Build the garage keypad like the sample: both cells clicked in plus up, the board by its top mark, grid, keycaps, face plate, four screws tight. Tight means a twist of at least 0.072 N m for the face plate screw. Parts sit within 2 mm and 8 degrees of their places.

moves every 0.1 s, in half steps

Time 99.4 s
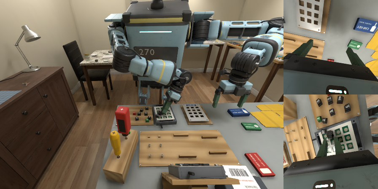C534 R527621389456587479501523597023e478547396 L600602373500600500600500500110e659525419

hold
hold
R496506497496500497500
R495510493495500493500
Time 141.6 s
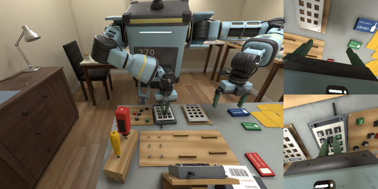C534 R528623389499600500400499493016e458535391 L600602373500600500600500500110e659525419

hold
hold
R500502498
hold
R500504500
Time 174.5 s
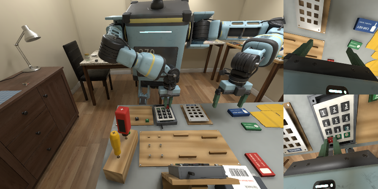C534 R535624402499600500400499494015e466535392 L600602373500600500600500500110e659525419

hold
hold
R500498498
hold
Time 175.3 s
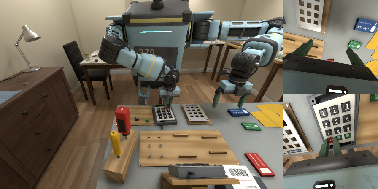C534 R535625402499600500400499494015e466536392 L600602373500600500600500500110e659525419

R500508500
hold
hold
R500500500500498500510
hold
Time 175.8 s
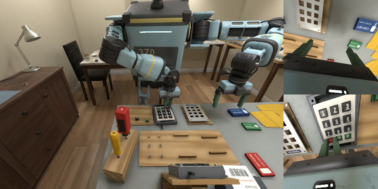C534 R535625402499600500400499494019e467536392 L600602373500600500600500500110e659525419

R500500500500500500500
hold
hold
R500500500500500500492
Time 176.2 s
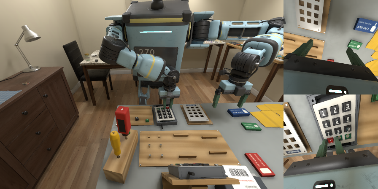C534 R535625402499600500400499494024e467536392 L600602373500600500600500500110e659525419

hold
hold
hold
R500478500
R494458497500506500500
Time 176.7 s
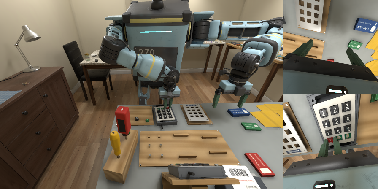C534 R535624402499600500400499494017e466535392 L600602373500600500600500500110e659525419

R462458483500536500500
R425472471502568500509e422474497
R406486463502584500500e407480501
R404496462500586500500e404490509
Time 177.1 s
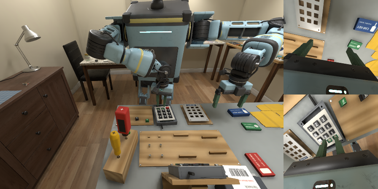C534 R522617397500600500407500536026e452530391 L600602373500600500600500500110e659525419

R406500463500586500500e405496515
R406500463502588500500e406496521
R406502463502586500500e412500526
R412504466500580500500e421500527
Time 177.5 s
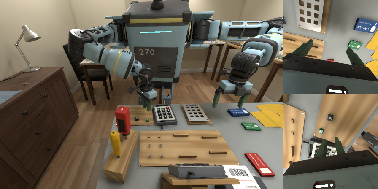C534 R501617389500600500448500585026e431529396 L600602373500600500600500500110e659525419

R433516473500562500500
R456528482502542500500
R475534489500524500500
R489534494500510502500
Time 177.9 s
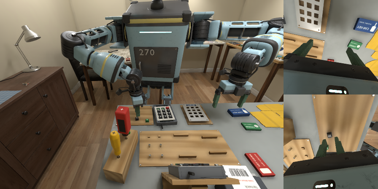C534 R490622384500600500480500598026e422532400 L600602373500600500600500500110e659525419

R498522500
R500508500500500500500
hold
hold
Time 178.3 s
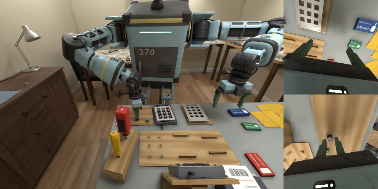C534 R489625384500600500482500598026e422534400 L600602373500600500600500500110e659525419

R500506498500500500495
R499512496
R499516496
R498516498
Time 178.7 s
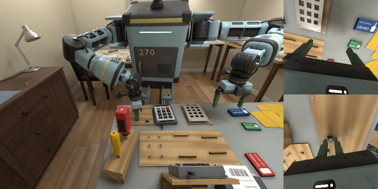C534 R489627384500600500482500598021e423536400 L600602373500600500600500500110e659525419

hold
hold
R500500500500500500489
hold
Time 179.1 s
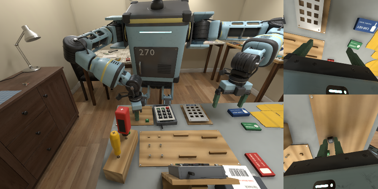C534 R489629384500600500482500598016e423536400 L600602373500600500600500500110e659525419

hold
hold
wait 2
R500474500
R506448503
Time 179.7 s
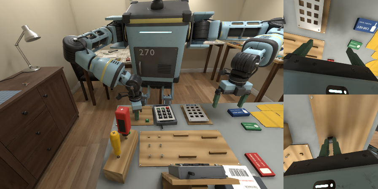C534 R489627384500600500482499598014e422535400 L600602373500600500600500500110e659525419

R534442515500504500500e517464490
R566452531500506500500e547474478
R589472543500508502500e571492471
R598492548500508502500e585510471
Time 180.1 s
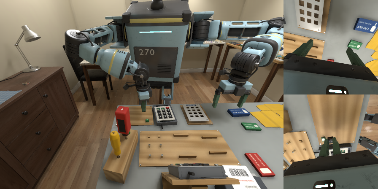C534 R501616389500600500486500599014e431530396 L600602373500600500600500500110e659525419

R602500549500508500500e592518474
R599502546500508500500e594518481
R585508542500508500500
R568516532500506500500
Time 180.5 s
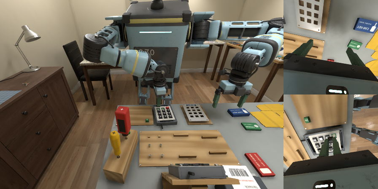C534 R522617399499600499492501600014e451534392 L600602373500600500600500500110e659525419

R540530520500504498500
R517536508
R506524503
R500508500500500500500
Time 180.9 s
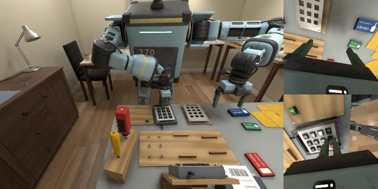C534 R528623402500600499494500600014e457539392 L600602373500600500600500500110e659525419

hold
hold
R500502500
R500504500
R500504500
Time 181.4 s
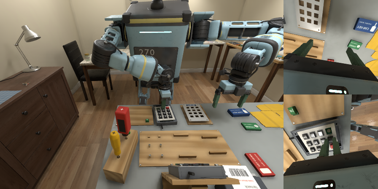C534 R528624402499600500494500600014e457540392 L600602373500600500600500500110e659525419

R500504500
R500506500
R500510500
R500508500
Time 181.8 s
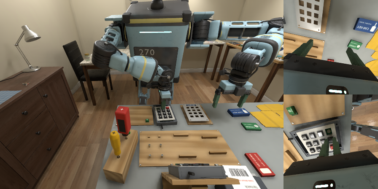C534 R528625402499600500493500600014e457541392 L600602373500600500600500500110e659525419

hold
hold
R500500500500500502510
hold
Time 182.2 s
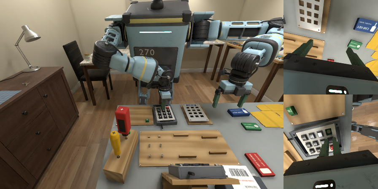C534 R528625402499600499493501600020e457541392 L600602373500600500600500500110e659525419

hold
hold
hold
R500500498500500500492
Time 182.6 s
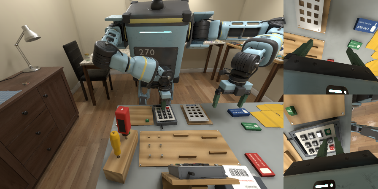C534 R528625402499600499493500600023e458541392 L600602373500600500600500500110e659525419

hold
hold
hold
hold
R500476502
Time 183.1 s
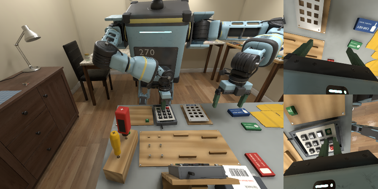C534 R528625402499600500493500600015e458541392 L600602373500600500600500500110e659525419

R493454495
R461462464e454464500
R428482436500502498511e425470504
R416494424
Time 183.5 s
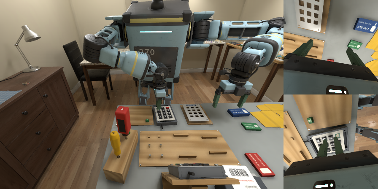C534 R517618392499600499494500600026e448534392 L600602373500600500600500500110e659525419

R417500428500502498500
R434508440
R450520455
R471532474
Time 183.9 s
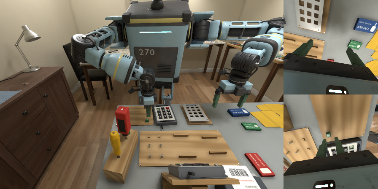C534 R504621381500600500495500600026e435534395 L600602373500600500600500500110e659525419

R486536486
R496526497
R500508500
hold
